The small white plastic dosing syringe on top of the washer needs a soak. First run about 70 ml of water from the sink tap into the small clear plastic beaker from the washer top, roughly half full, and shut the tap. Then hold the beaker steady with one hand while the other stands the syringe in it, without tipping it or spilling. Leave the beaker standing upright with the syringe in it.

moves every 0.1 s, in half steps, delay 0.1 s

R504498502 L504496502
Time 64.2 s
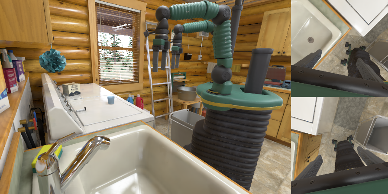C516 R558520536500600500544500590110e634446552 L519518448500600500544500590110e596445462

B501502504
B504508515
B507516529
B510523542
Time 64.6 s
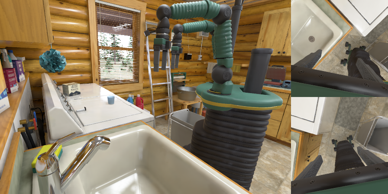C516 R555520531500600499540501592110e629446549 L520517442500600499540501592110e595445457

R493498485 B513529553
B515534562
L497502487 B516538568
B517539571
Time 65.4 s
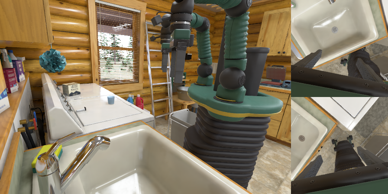C516 R527520466500600500502500600110e590446513 L529518370500600500502500600110e594445415

B510522543
B508516529
B504508515
hold
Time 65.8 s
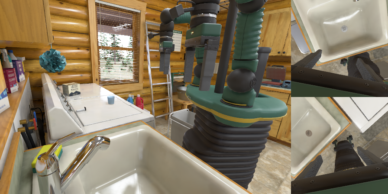C516 R525520448500600501492499600110e583446503 L536519354500600501492499600110e596444406

hold
hold
hold
hold
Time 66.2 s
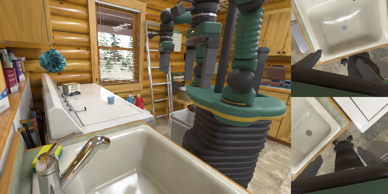C516 R525520451500600500492500600110e583446503 L536518357500600500492500600110e596444406

hold
hold
hold
hold
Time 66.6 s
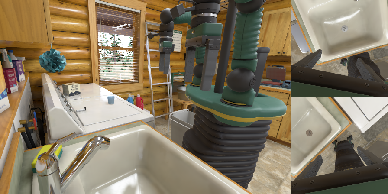C516 R525520449500600500492500600110e582446503 L536518355500600500492500600110e596445406

hold
R485508523498500504500
R466520544498500507500
R447532564498500510500
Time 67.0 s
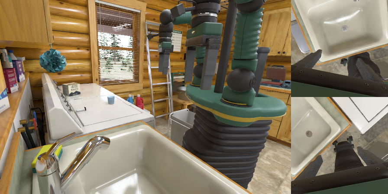C516 R520523455497600499492501600110e583446504 L536518355500600500492500600110e596445406

R434538580496498514500
R426544589494498515500
R424544594496500517500
R423544595497500515500
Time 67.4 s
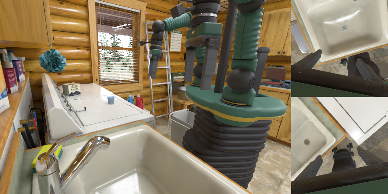C516 R506532471488599496491503600110e582445507 L536518355500600500492500600110e596445406

R423544592498500517500
R423546592497500518500
R424546594497502521500
R424546596498504523500
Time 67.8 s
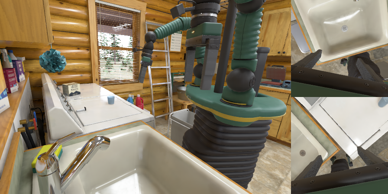C516 R489542490477597494491504599110e576447511 L536518355500600500492500600110e596445406

R425546595499506524500
R425546598502508527500
R425546598503510529500
R428546598503512532500
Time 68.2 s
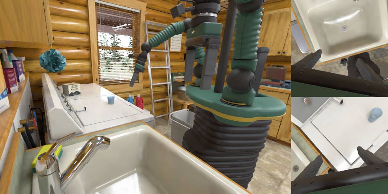C516 R473552510460592495495503600110e568450516 L536518355500600500492500600110e596445406

R429546600504512533500
R431546601506514536500
R431546601506518539500
R431546601506520539500
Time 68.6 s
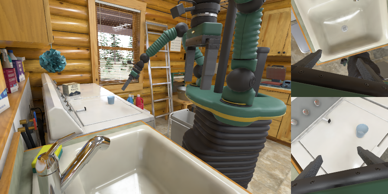C516 R457563530439579503505500600110e557457523 L536518355500600500492500600110e596445406

R432544603506520539500
R432544600506520539500
R432544597505518537500
R429546584505516532500
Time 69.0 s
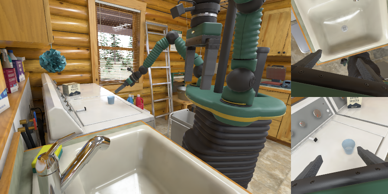C516 R443573551422561516519499598110e544470534 L536518355500600500492500600110e596445406

R431544567505512525500
R438540544503506516500
R448532528500504510500
R469516510
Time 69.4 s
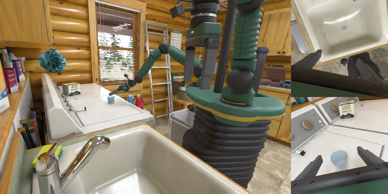C516 R429582562416551521525500597110e535487539 L536518356500600500492500600110e596445406

hold
hold
hold
hold
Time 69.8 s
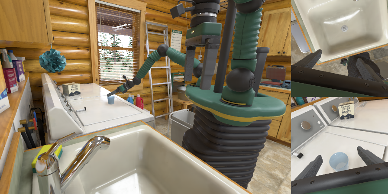C516 R428583562416550522525500597110e534488538 L536518355500600500492500600110e596445406

L502498499
hold
R502494499
hold
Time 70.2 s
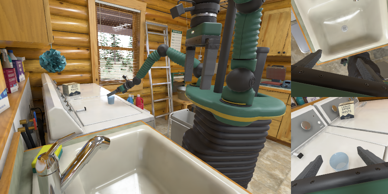C516 R427583562416550522525500597110e534488538 L536518355500600500492500600110e596445406

hold
hold
R497516500500500500492
R493538498500500500478
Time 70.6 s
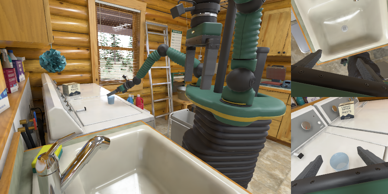C516 R427584562416550522525500597102e534489538 L536518355500600500492500600110e596445406

R489554496
R487554497500500500484
R492546499
R497532500
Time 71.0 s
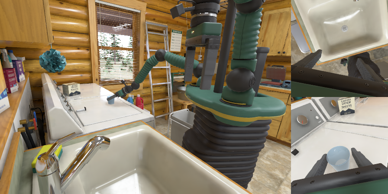C516 R424595562416550522525500597072e530499539 L536518355500600500492500600110e596445406

R502514499
hold
hold
R502496499500500500487
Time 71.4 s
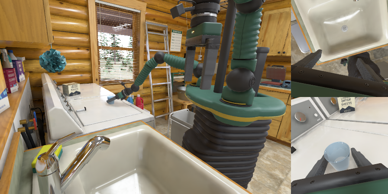C516 R424598562416550522525500597072e529501539 L536518355500600500492500600110e596445406

hold
hold
hold
R503492500
R503474500
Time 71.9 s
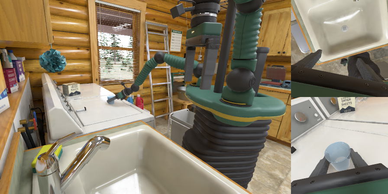C516 R424598562416550522525500597060e529501538 L536518355500600500492500600110e596445406

R501452502
R501438502
R503438500
R503460497
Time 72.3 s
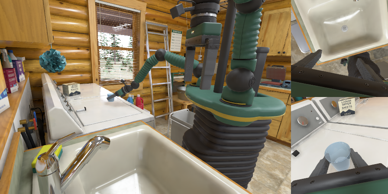C516 R424588562416550522525500597060e532493538 L536518355500600500492500600110e596445406

R502482499
hold
hold
hold
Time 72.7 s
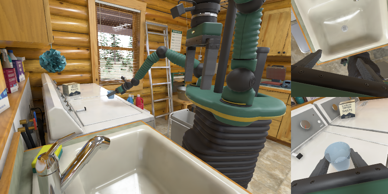C516 R424585562416550522525500597060e532492537 L536518355500600500492500600110e596445406

R508494472500494500500 L492498499500498503496
R516494440500488500500 L477500498497496505489
R520492408501482502500 L461502496495494507500
R525492386500476500500 L451504494494494508492
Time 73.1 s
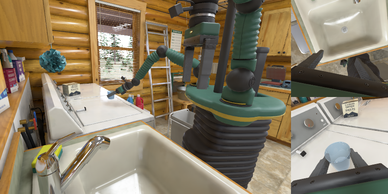C516 R426585554415550517520500598060e533488535 L533518355498600499490501600099e594445405

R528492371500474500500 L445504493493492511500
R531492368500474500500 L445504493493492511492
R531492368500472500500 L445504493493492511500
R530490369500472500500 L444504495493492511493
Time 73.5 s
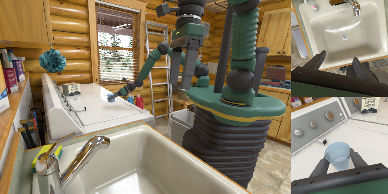C516 R433584524413550499499500600060e534483529 L519520354491599493484505598083e589446404

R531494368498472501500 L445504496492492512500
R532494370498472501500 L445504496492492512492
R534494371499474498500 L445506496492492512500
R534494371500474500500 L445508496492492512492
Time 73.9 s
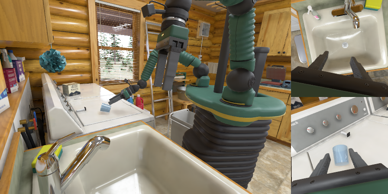C516 R439583500415550484481500598059e534480522 L508521352485598487478509597068e584448403

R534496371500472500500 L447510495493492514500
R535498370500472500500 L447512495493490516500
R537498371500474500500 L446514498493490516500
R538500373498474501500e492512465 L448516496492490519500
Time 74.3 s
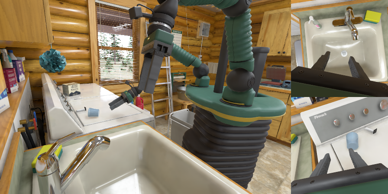C516 R446583472420550468463500593059e534480513 L496524351477595481470512595060e579450402

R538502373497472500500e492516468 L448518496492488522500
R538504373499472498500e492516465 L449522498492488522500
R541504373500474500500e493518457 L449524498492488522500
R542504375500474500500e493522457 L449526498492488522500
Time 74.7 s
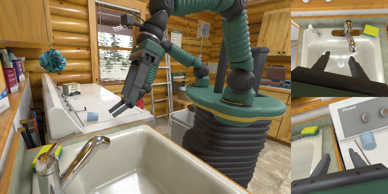C516 R454584445427550453446500584059e532483505 L485529350466590474461512591060e576451403

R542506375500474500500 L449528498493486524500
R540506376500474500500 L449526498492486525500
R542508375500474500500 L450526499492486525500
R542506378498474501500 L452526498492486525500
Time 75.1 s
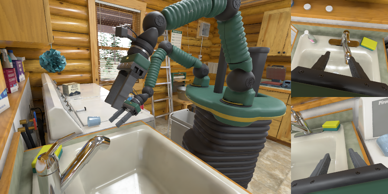C516 R463586418437550440431500572059e532488494 L473536349455582465450509586060e570454405

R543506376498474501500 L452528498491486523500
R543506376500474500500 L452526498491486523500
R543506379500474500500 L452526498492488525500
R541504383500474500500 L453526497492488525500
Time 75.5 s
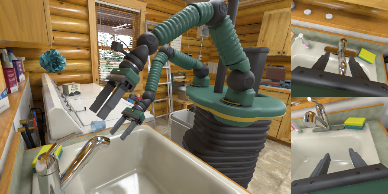C516 R472588391450550430419500558059e532497484 L462542348446572456440505580060e561459412

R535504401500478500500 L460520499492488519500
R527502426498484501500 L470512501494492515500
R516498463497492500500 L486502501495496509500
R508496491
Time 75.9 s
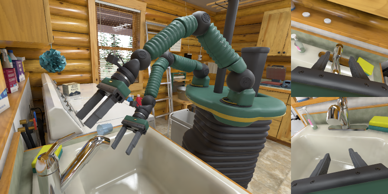C516 R478590372460550423411500546059e533505478 L454547347441563449435500576060e553466420

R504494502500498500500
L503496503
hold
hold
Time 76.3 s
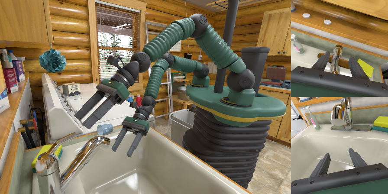C516 R479590371461550423411500545059e532505478 L454547347440561448435500576060e552467421

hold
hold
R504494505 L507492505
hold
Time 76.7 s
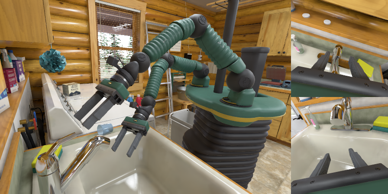C516 R479590372461550423411500545059e532505478 L454547347440562448435500576060e553467421

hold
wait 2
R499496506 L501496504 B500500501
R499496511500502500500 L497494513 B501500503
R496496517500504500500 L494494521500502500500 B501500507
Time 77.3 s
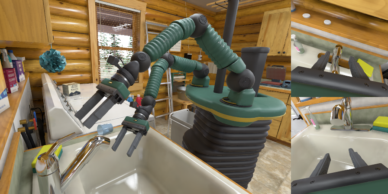C516 R478590372461550423411500545059e532504478 L455547347441562448434500576060e553466421

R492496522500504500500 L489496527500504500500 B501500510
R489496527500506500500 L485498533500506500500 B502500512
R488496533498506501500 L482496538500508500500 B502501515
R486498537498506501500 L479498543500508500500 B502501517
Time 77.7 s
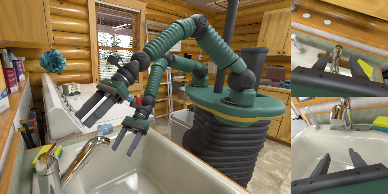C516 R479589372461550423411500546059e530502477 L454546348440562448435500576060e554467420

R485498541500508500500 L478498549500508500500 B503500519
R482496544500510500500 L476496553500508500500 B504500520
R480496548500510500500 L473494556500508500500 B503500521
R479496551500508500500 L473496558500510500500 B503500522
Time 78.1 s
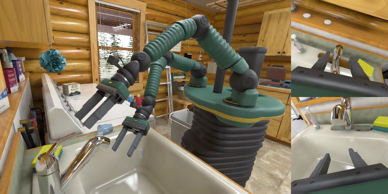C516 R479590372461550423411500546059e527499475 L454546347441562448434500576060e554468420

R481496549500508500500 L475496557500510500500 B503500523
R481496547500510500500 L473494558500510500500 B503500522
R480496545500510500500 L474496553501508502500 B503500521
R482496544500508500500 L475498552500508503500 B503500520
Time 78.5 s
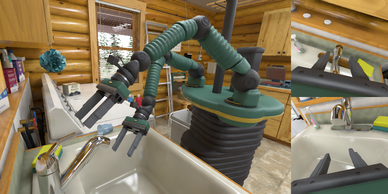C516 R479589372461550423411500545059e524496472 L455546347441562448434500576060e556469419

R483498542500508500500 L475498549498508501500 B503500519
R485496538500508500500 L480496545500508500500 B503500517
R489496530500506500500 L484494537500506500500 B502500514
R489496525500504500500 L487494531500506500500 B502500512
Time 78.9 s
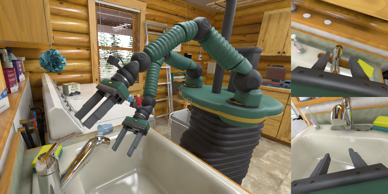C516 R479589372461550423411500545059e522494470 L455546347441562448434500575060e556470419

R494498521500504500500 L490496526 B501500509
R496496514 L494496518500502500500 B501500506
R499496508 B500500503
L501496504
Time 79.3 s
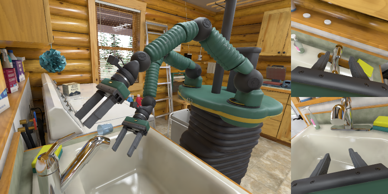C516 R479590372461550423411500545059e521493470 L455546347441562448434500575060e557470418

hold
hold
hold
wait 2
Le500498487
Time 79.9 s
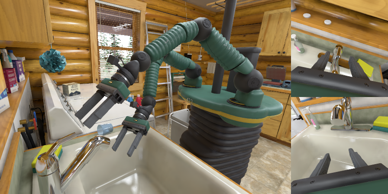C516 R479590372461550423411500545059e521493470 L455546347441562448434500575060e557470418

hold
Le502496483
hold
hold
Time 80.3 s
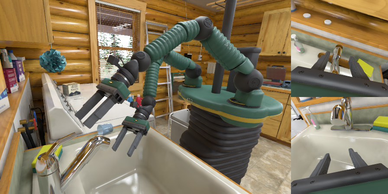C516 R479590372461550423411500545059e521493470 L455546347441562448434500575060e557469416

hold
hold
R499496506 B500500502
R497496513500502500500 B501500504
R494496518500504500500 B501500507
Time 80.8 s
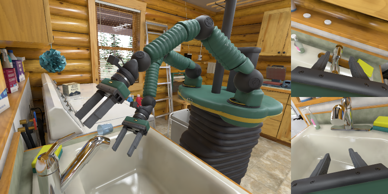C516 R479589372461550423411500545059e521493470 L455546347441562448434500575060e558469416

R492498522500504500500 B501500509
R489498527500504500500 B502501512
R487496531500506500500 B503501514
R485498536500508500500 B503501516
